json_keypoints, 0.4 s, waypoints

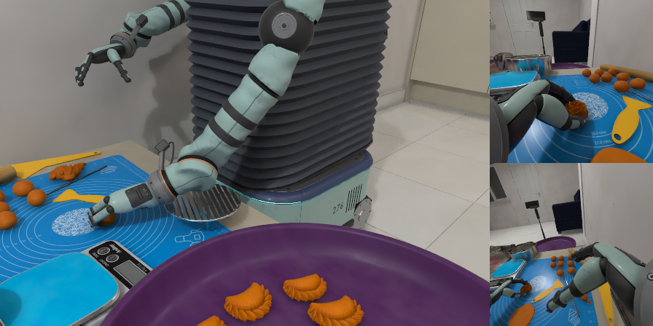R 386 -211 216, 34 73 -59, 92 -38 5, 81, tips 13 -10 103, 18 89 104, 3 90 105. L 521 12 16, 25 -70 -67, -97 -20 -15, 26, tips 15 -21 105, 18 -60 106, 4 -58 106. Camera 778 647 424, -64 -65 -42, -72 69 3
{"right": {"points": [346.0, -299.2, 286.7, 339.9, -191.9, 213.4, 432.7, -230.5, 218.1], "thumb": [12.6, -10.3, 103.3], "index": [17.8, 89.0, 104.3], "middle": [3.4, 89.6, 105.3]}, "left": {"points": [491.6, 95.1, 97.4, 498.9, 7.0, 13.0, 543.2, 16.0, 19.9], "thumb": [15.2, -21.0, 105.1], "index": [17.6, -60.2, 105.7], "middle": [3.5, -58.5, 105.8]}}

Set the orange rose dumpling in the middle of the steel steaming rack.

{"right": {"points": [346.0, -299.0, 286.7, 339.9, -191.7, 213.4, 432.7, -230.4, 218.1]}, "left": {"points": [490.1, 94.9, 111.5, 498.7, 7.1, 27.4, 540.3, 15.5, 33.8], "thumb": [14.9, -22.3, 104.5], "index": [17.6, -60.0, 105.6], "middle": [3.6, -57.0, 105.5]}}
